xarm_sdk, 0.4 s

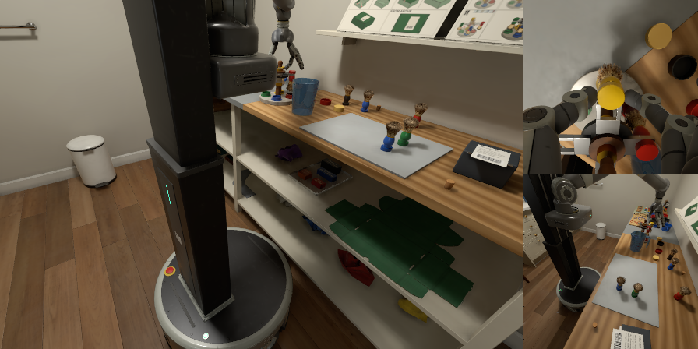R 668 437 1011, 8 3 -100, 68 -74 3, 32, tips 0 -28 176, 30 108 169, 0 27 178, -30 109 169. Base. Camera -310 -583 1226, 54 64 -55, 77 -63 3
arm.set_servo_cartesian([668.1, 436.6, 1010.8, 178.2, -4.9, 42.7])
arm.set_gripper_position(177)
arm.move_thumb(0.0, -28.3, 175.9)
arm.move_index(30.3, 108.1, 169.1)
arm.move_middle(0.0, 26.7, 177.9)
arm.move_ring(-30.3, 109.1, 168.8)
base.move(0.0, 0.0, 0.0)

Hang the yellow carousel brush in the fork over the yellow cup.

arm.set_servo_cartesian([654.6, 424.8, 1010.3, 178.7, -4.8, 42.7])
arm.set_gripper_position(96)
arm.move_thumb(0.0, -24.4, 174.9)
arm.move_index(30.3, 105.7, 170.1)
arm.move_middle(0.0, 20.4, 176.2)
arm.move_ring(-30.3, 106.7, 170.5)
base.move(0.2, 0.0, 0.0)
